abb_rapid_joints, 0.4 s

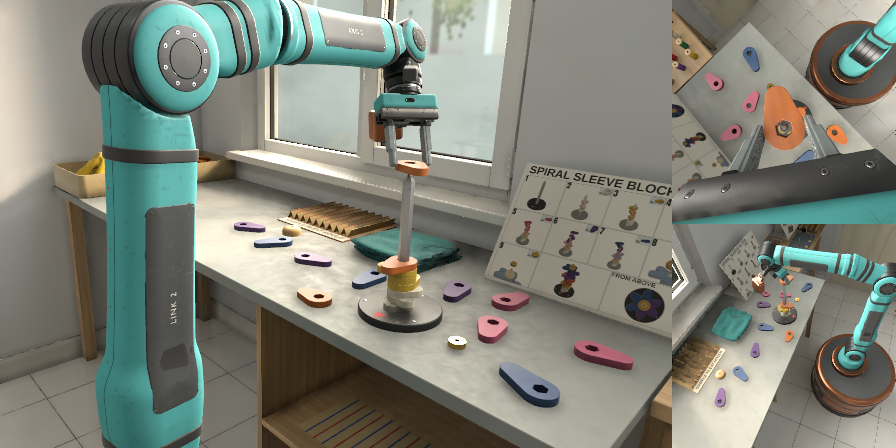R joints -10 -2 92 -20 105 -53, 581 17 312, -21 -37 -91, -87 49 0, 55. Base. Camera -186 -596 467, 66 70 -28, 73 -68 3
MoveAbsJ [-9.9,-2.0,92.4,-19.7,105.1,-53.3], vmax, fine, tool0;
g_MoveTo 54.8;
Set_base [0.0,0.0,0.0];

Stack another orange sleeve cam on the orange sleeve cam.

MoveAbsJ [-10.3,-1.8,97.0,-20.4,101.7,-51.4], vmax, fine, tool0;
g_MoveTo 48.8;
Set_base [0.1,0.0,0.0];
